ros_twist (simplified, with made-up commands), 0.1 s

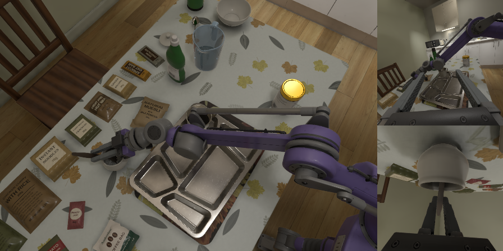R 830 -83 90, 77 47 -43, -51 86 2, 15. L 471 123 285, 18 -98 -7, -98 -17 -11, 80. Camera 468 64 904, 13 -39 -91, -94 -34 1

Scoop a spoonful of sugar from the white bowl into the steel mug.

right_twist: {linear: {x: 0.002, y: 0.010, z: -0.012}, angular: {x: -0.27, y: 0.36, z: 0.01}}
right_gripper: {position: 0.000}
left_twist: {linear: {x: 0.000, y: 0.000, z: 0.000}, angular: {x: 0.00, y: 0.00, z: 0.00}}
left_gripper: {position: 0.080}
